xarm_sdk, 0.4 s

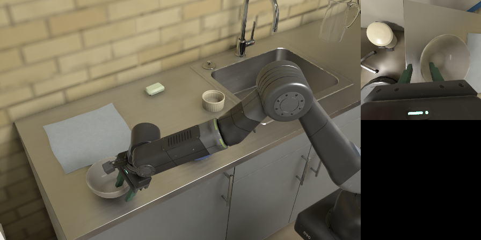R 606 -415 967, 26 -23 -94, 8 -96 26, 44. Camera 846 290 1833, -41 -66 -64, -85 53 -1
arm.set_servo_cartesian([605.7, -414.7, 967.2, 164.6, -13.7, 8.2])
arm.set_gripper_position(344)

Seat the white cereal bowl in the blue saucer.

arm.set_servo_cartesian([607.5, -416.1, 961.0, 164.4, -13.9, 8.3])
arm.set_gripper_position(204)
